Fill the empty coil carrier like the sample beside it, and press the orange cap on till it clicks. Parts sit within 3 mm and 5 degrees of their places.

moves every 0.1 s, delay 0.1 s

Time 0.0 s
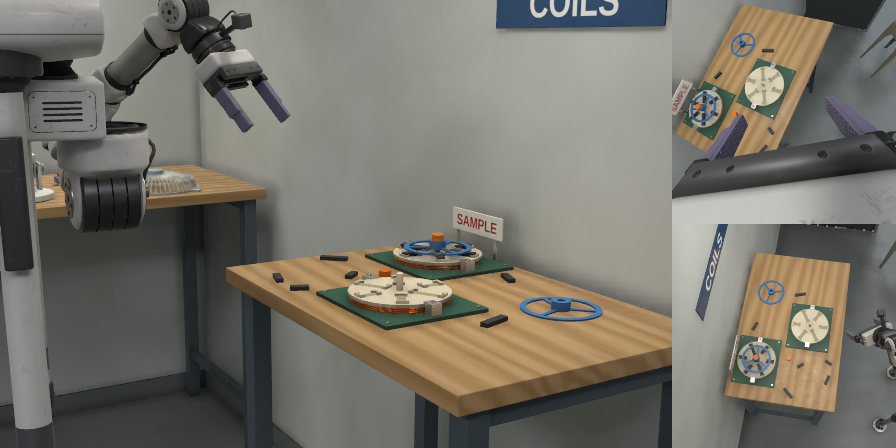C511 R473533624560577476458505410110e377544677

hold
B500499501
B500496504
B500491508
B500486511
B500482515
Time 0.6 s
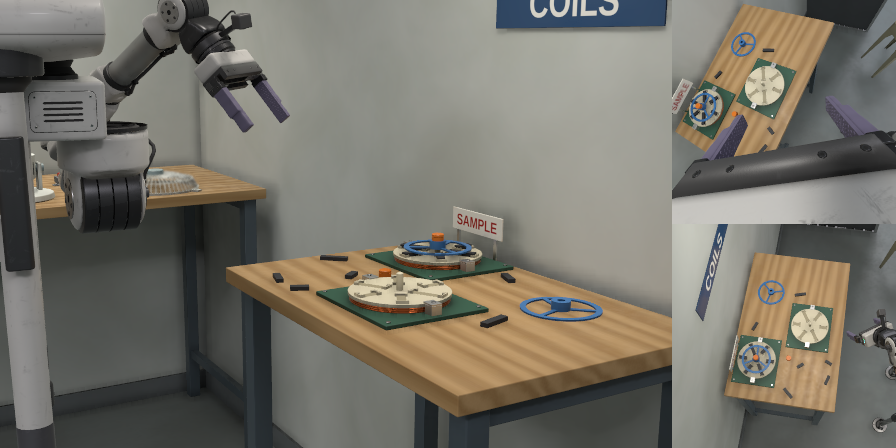C511 R473534624560577477459505409110e376544674

B500478519
B500474522
B501471525
B501467528
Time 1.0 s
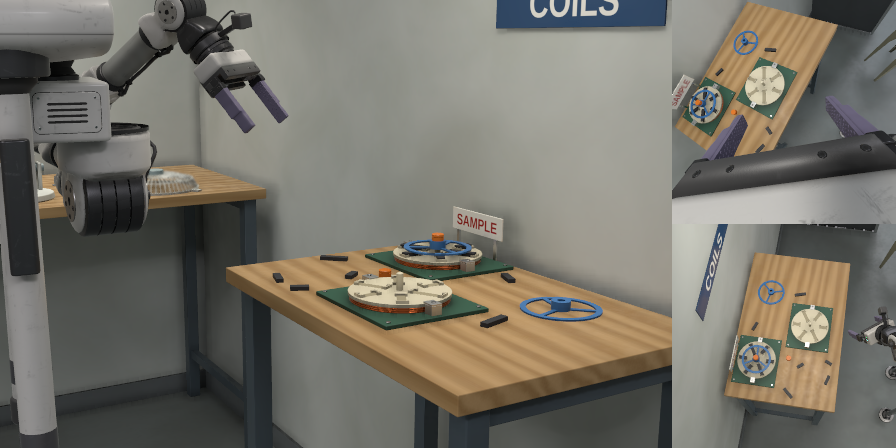C511 R473534621561577481464505407110e374544665

B501464531
B501462533
B501460535
B501458537
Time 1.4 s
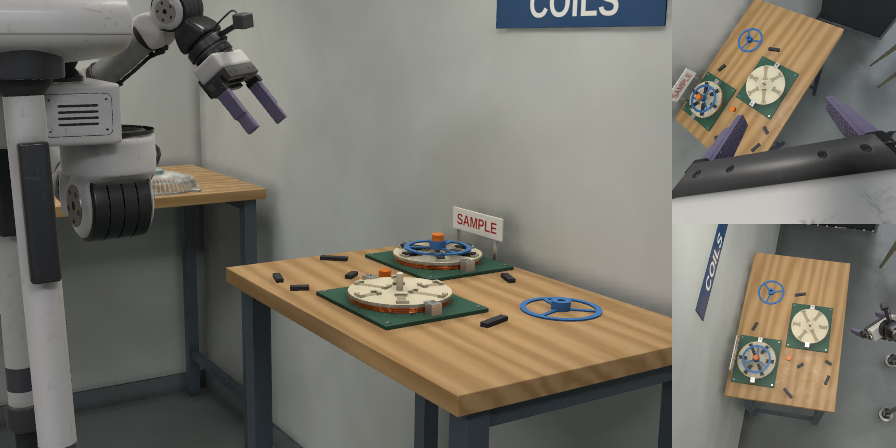C511 R473533617563577486473505404110e371544652

B501456538
B501455538
B501455539
B501455539
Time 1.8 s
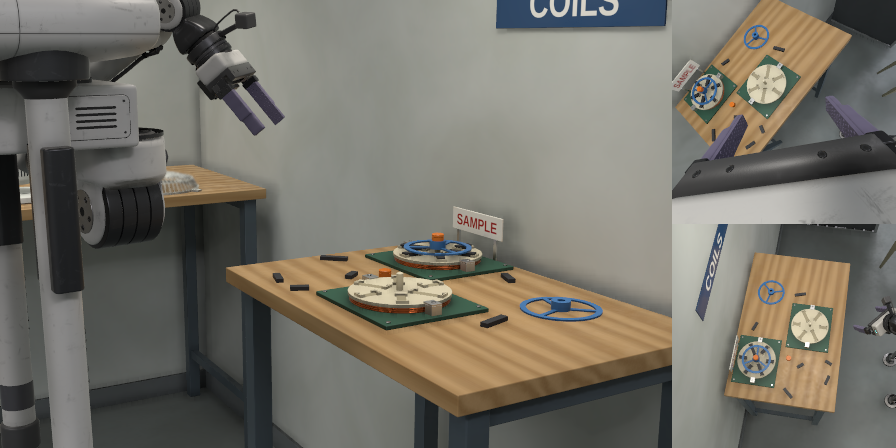C511 R475533613564577493484505401110e369544635

B502455539
B502456538
B501457537
B501459535
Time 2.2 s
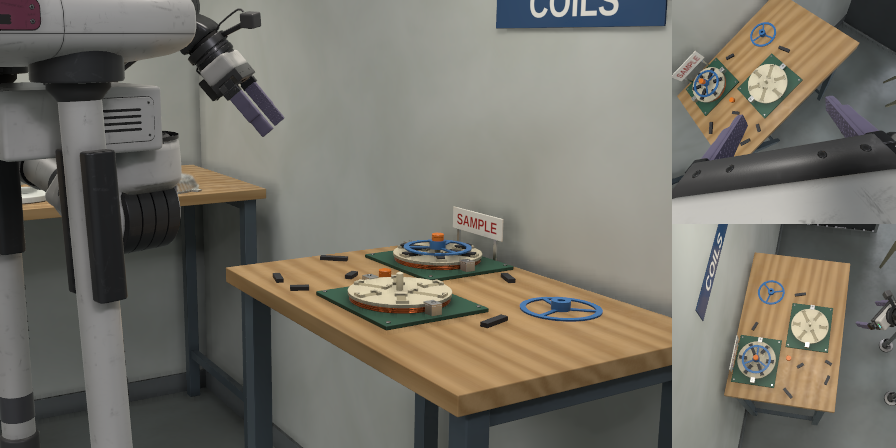C511 R477534608564577501495505400110e369544619

B501462533
B501464531
B500467529
B500470526
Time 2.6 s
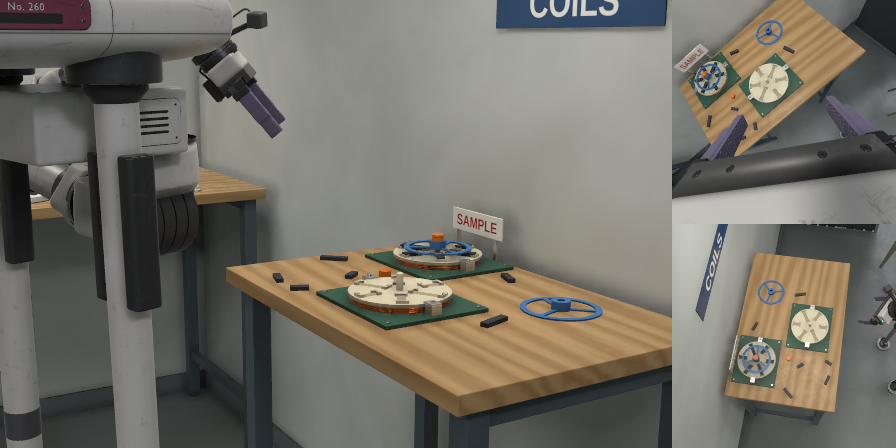C511 R478534605564577507505505400110e370544606

B500474522
B501478519
B500482516
B500486512
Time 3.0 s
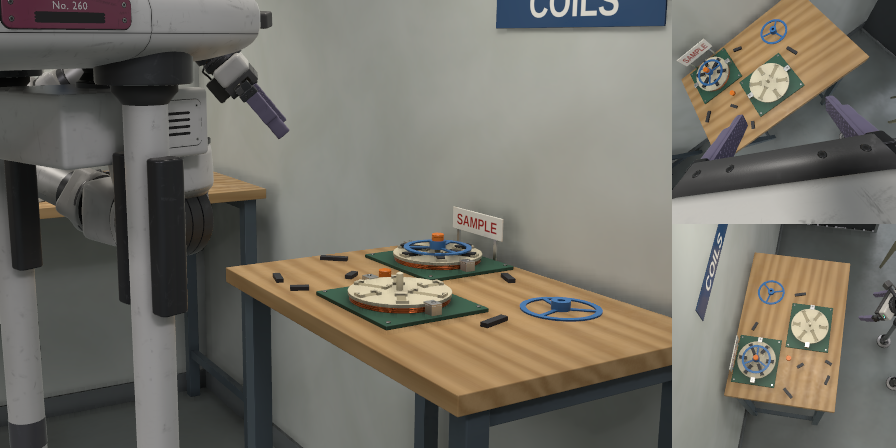C511 R480534603563577511511505401110e371544597

B500490508
B500495505
hold
hold
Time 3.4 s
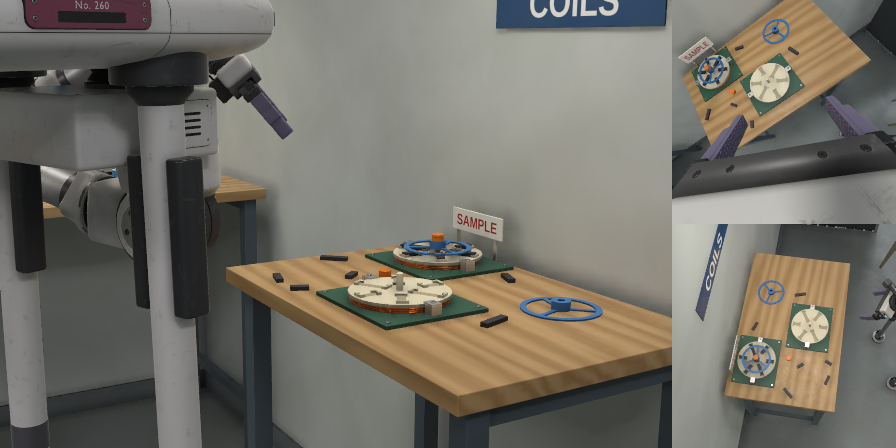C511 R480534602563577512513505401110e372544595

hold
hold
R501507504497500501460
R501514510495501501460
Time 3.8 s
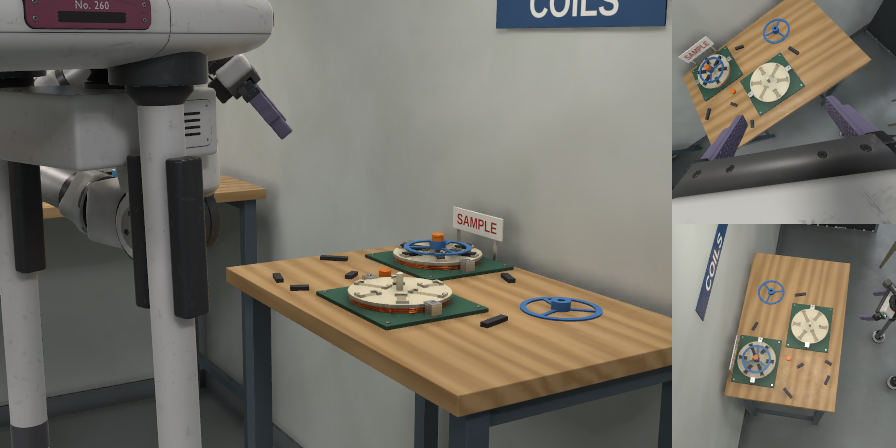C511 R480534602563577512513505401110e372545595

R501523517496501502460
R502531522498501503460
R503537526499501504460
R503541529500502504460
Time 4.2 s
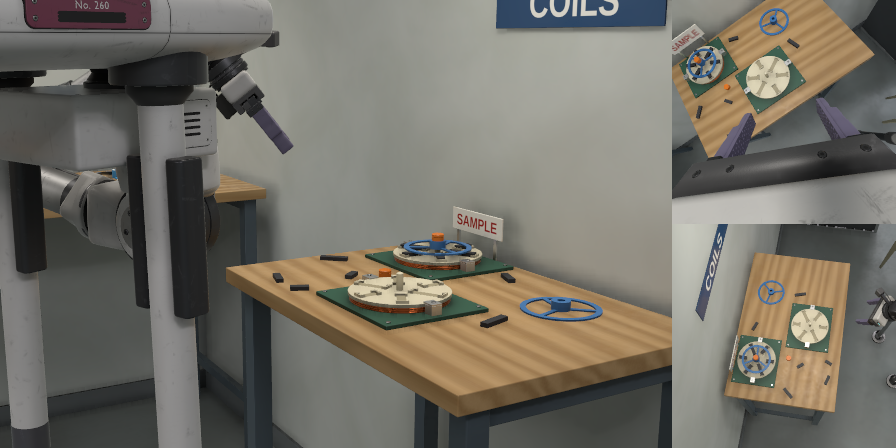C511 R481545610560580507512500401071e373552598

R502542531500501504466
R502542531500501504500
R503542532500501504500
R503542532500501504500
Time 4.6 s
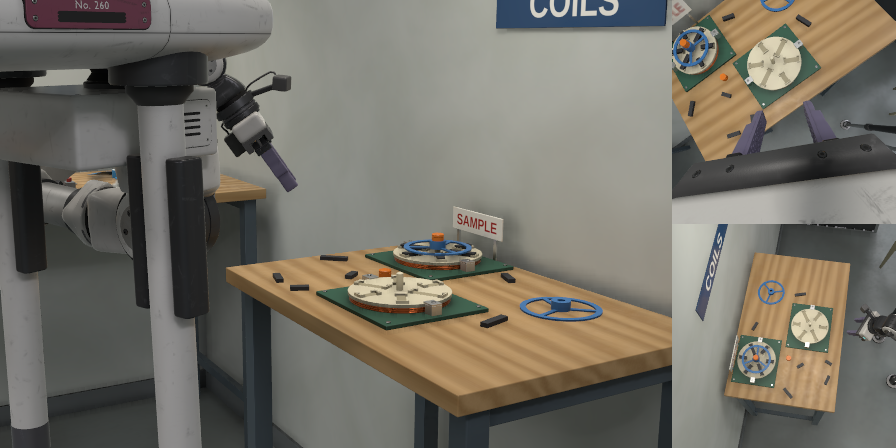C511 R482563623555583505510500400038e375562601

R503542533500501504500
R503542533500501504500
R503542532500501504500
R503542532501501504500
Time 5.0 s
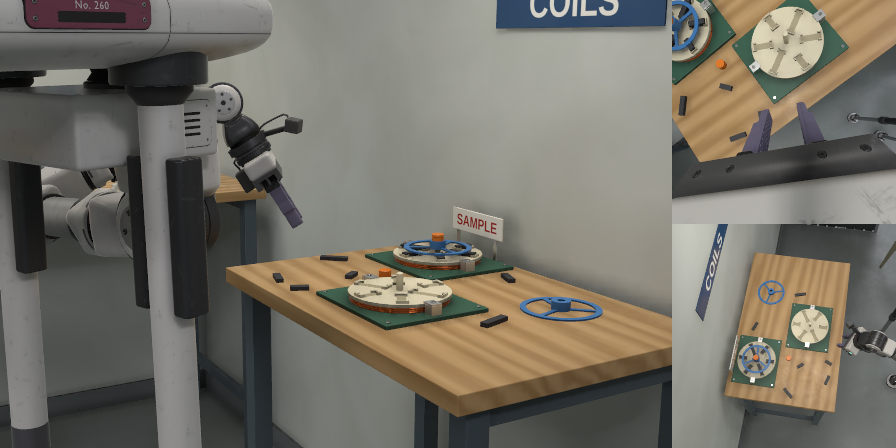C511 R484581637550586503508499400036e378569604

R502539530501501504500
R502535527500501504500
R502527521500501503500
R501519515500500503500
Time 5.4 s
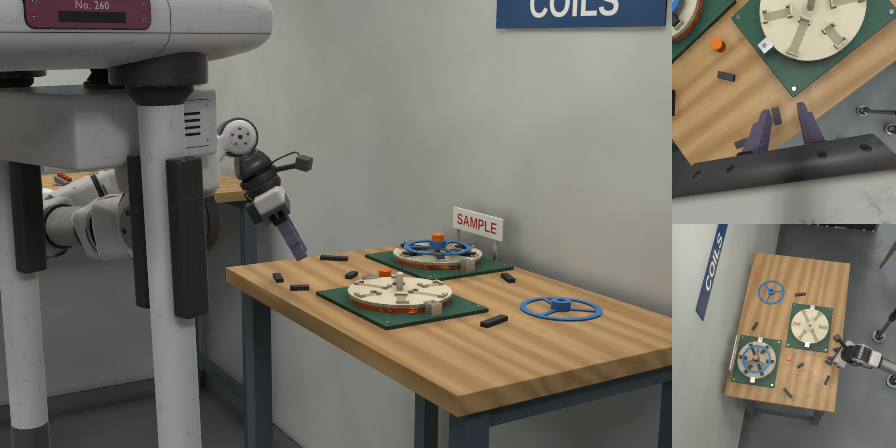C511 R485597649545589502506499400036e382574608

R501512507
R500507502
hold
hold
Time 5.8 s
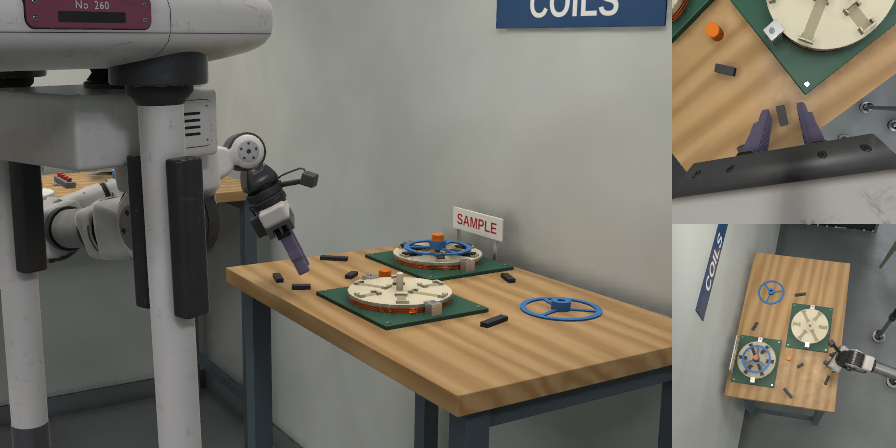C511 R485602651543590502506500400036e383575608

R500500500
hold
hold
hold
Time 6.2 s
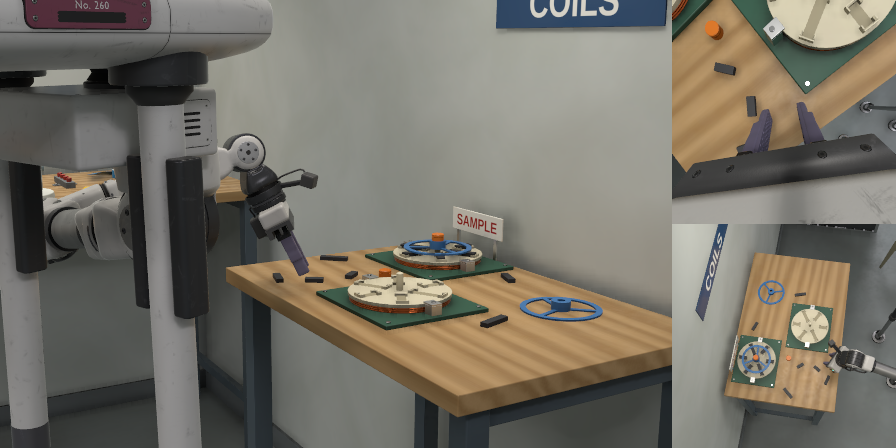C511 R485602651543590503506500400036e383575608

hold
R503500507500502500500
R506500515500504500500
R509500524500505500500
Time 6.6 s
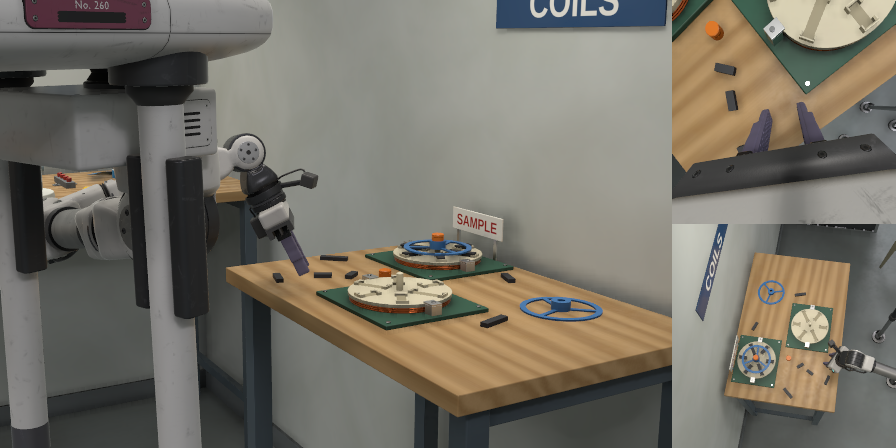C511 R486602653544590502504500400036e385575610

R511500530501506500500
R513501533501506500500
R513502532500506500500
R511504527500505499500
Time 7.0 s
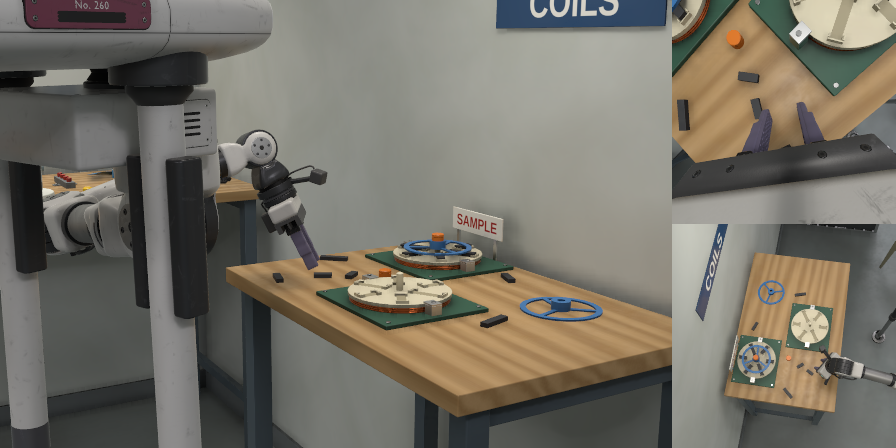C511 R490602666544590498496500400036e394573618

R508505520501504499500
R504505511501502500500
R501504504
R500503501
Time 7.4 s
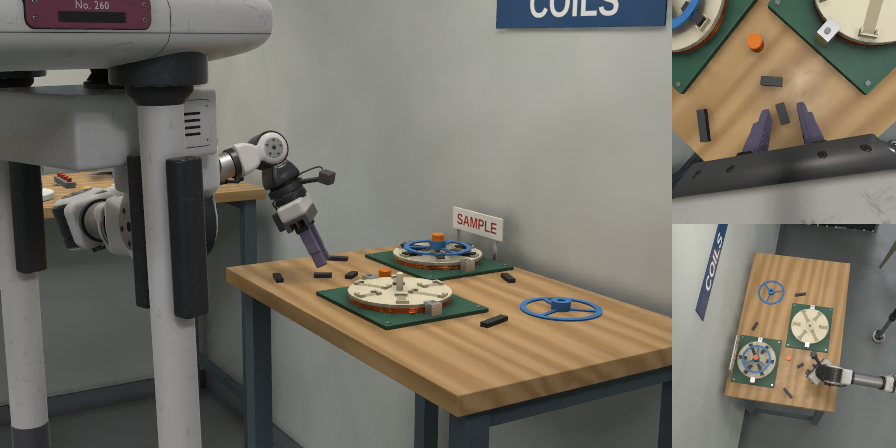C511 R493604673544590496491500400036e398573621

hold
hold
hold
hold
R501506501499495500500
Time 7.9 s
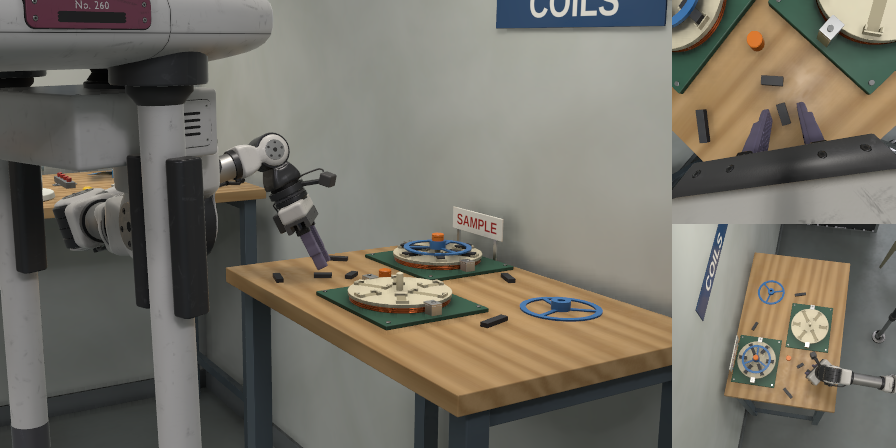C511 R493604673544590496491500400036e398573621

R503512503499490500500
R503513502
R501510501500497500500
R500506500
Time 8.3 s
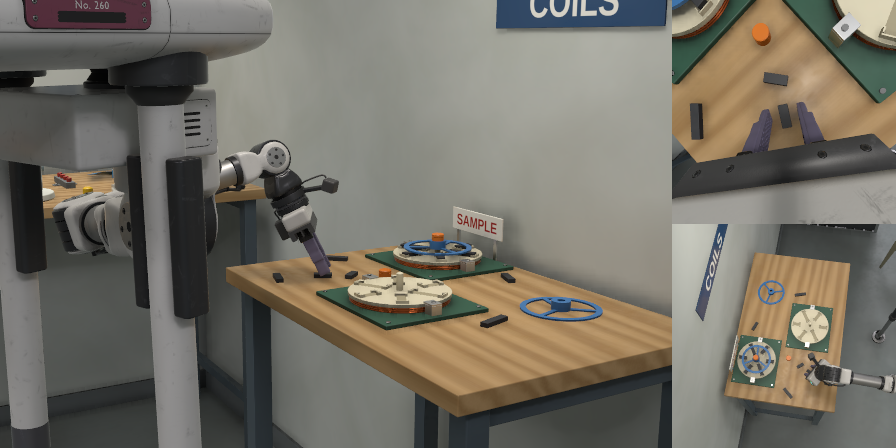C511 R494609674544590500500500400036e398575620

hold
hold
R500500500500500500464
hold
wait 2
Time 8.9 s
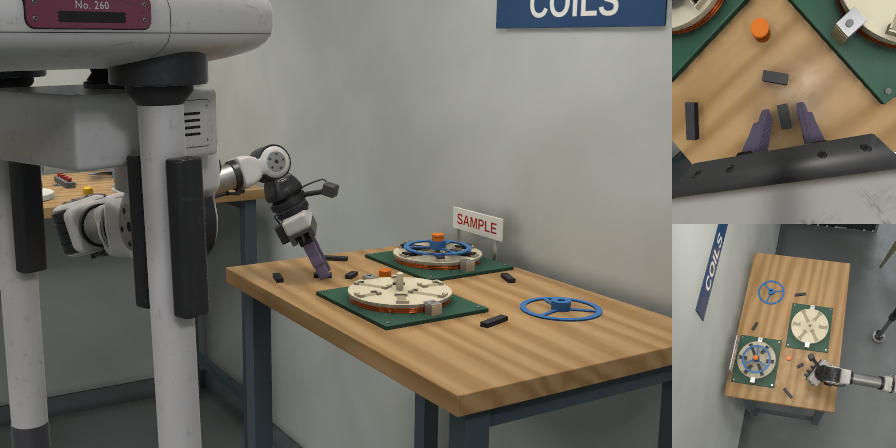C511 R494610674544590500501500400035e398575620

hold
hold
hold
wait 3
R501493498
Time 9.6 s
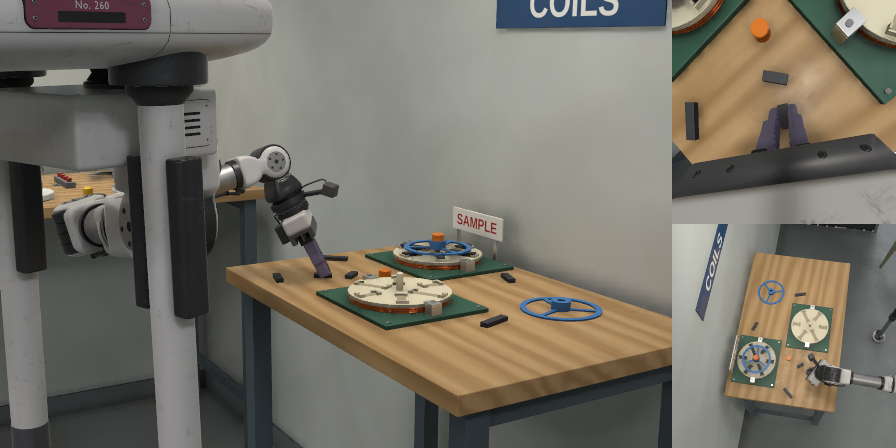C511 R494610674544590500501500400012e398575620

R502487493
R506484482500496500500
R511485470500491500500
R515485460500489500500
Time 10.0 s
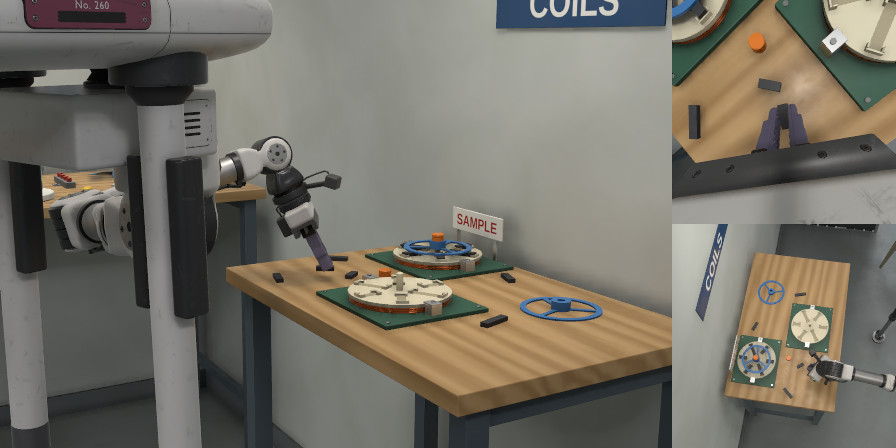C511 R497604666544590503507500400012e396573619

R517485455500488500500
R519487453499487500500
R519489452499487500500
R519491452499487500500e507491506
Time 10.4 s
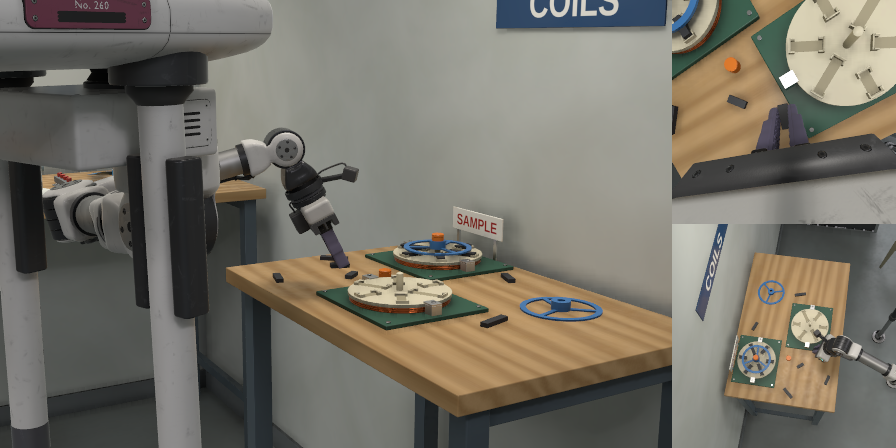C511 R504598647542590511525500403012e394568619

R518493452499487500500
R517497455499487500500
R515500460500488500500
R512503469500490500500
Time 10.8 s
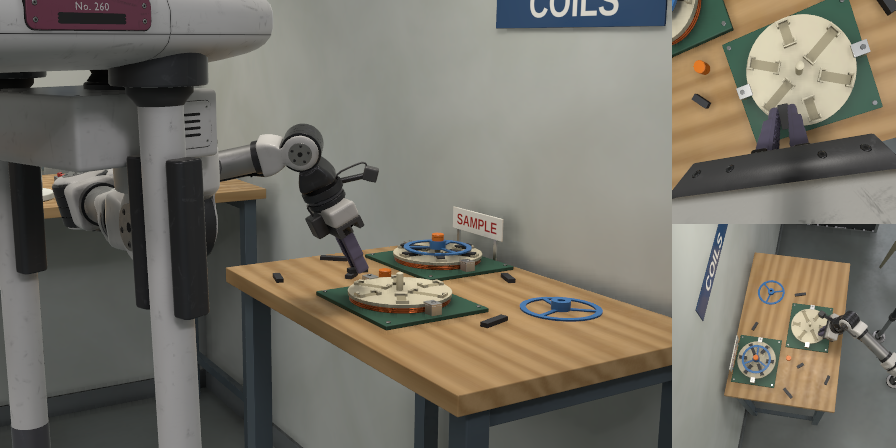C511 R511596628540590519543500409012e400563623

R509504478499492500500
R505505489499495500500
R501505497
R500503500
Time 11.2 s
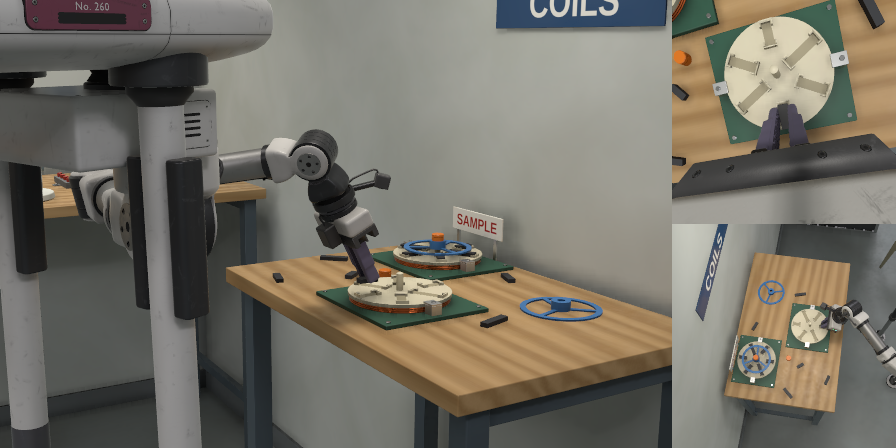C511 R514598622538590521550500413012e404562625

R500501500
hold
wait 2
R499505500
R499510501
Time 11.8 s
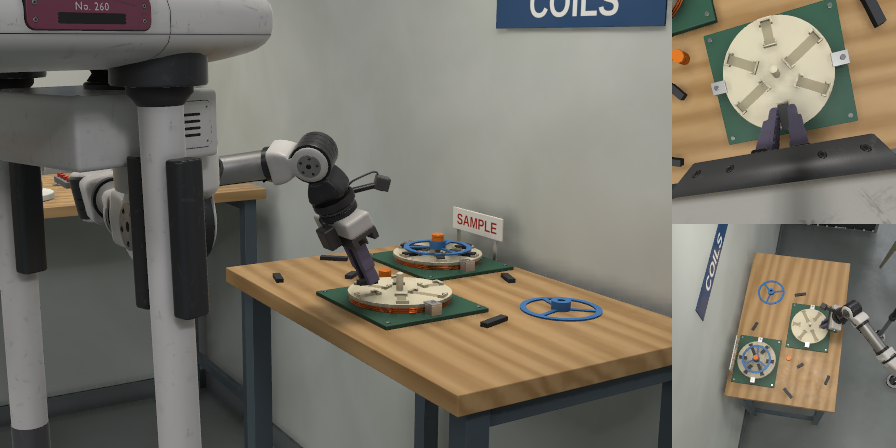C511 R514599622538590521549500413012e404563625

R499511501
R499508500
R500505500
R500505500
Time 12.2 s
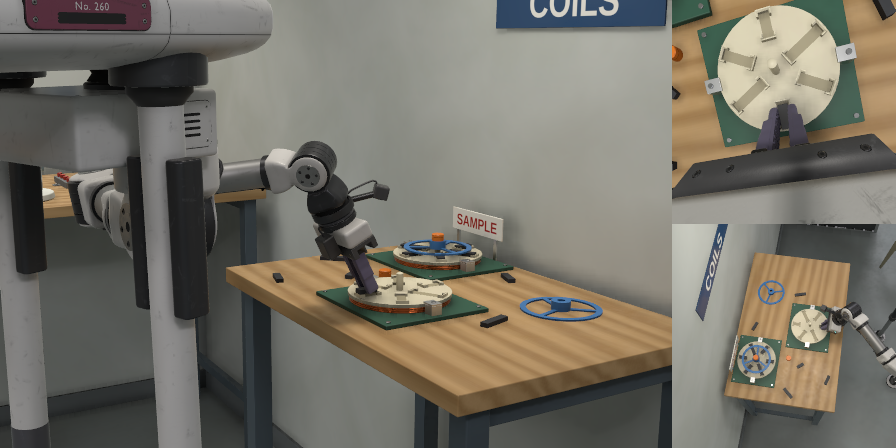C511 R513602623538590522549500413012e403564624

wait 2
R500501500
R500497500
R500496500
R500496500
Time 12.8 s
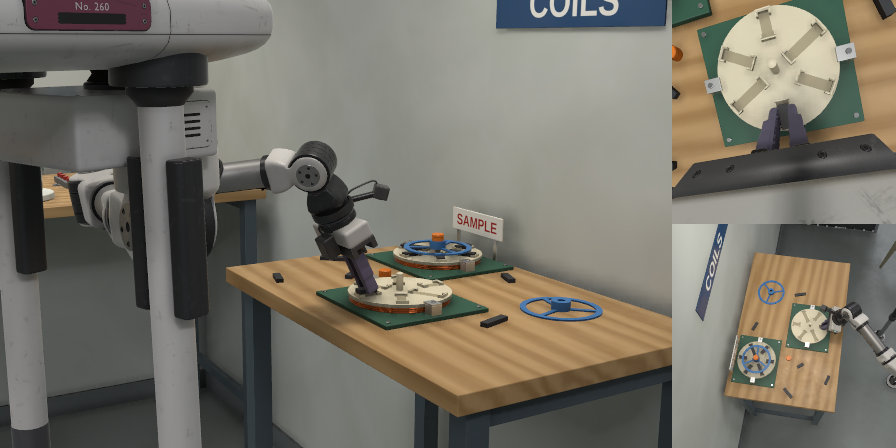C511 R513602623538590521549500413012e403564625

hold
hold
hold
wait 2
R501500501500499500500
